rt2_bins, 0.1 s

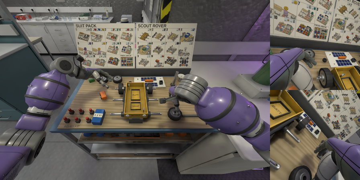R 468 -200 926, -4 -26 -97, 100 -3 -3, 93, tips 15 -7 124, 24 100 125, 6 100 125, -10 40 66. L 592 151 960, -16 -73 -66, -97 -1 25, 76, tips 15 -1 124, 24 -92 126, 7 -92 125, -10 -41 66. Base. Head 0 45. Camera 166 0 1322, 71 0 -70, 0 -100 0

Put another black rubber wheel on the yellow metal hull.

0 123 127 125 117 127 129 9 128 128 128 128 128 128 128 128 128 128 128 128 128 128 128 128 128 128 53 128 128 128 128 128 128 128 128 128 128 128 128 128 128 128 128 128
